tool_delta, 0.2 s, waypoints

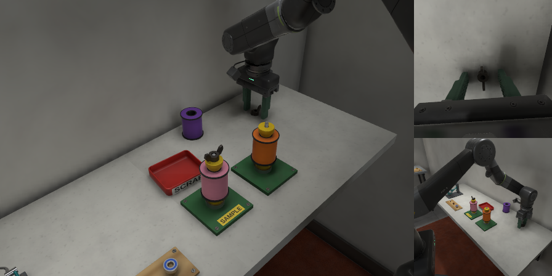R 121 538 829, 0 100 0, -69 0 73, 54. Base. Camera 552, -2 61 79, 100 3 0

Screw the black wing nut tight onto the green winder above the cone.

R500500501500500500460 B500500500
